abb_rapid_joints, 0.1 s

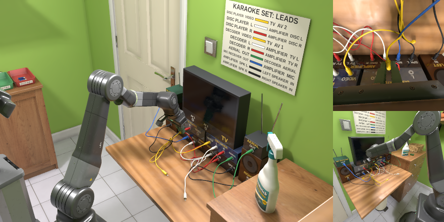R joints -7 39 75 -9 42 21, 700 -9 927, 42 -5 -91, 14 99 1, 11. Torso joints 365. Base. Camera -393 -850 1822, 66 57 -49, 65 -76 -1
MoveAbsJ [-7.1,38.6,75.3,-8.9,42.3,20.8], vmax, fine, tool0;
g_MoveTo 10.6;
Set_torso [364.8];
Set_base [0.0,0.0,0.0];

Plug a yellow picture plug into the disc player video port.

MoveAbsJ [-4.9,40.9,74.3,-11.1,42.0,25.0], vmax, fine, tool0;
g_MoveTo 0.0;
Set_base [0.1,0.0,0.0];
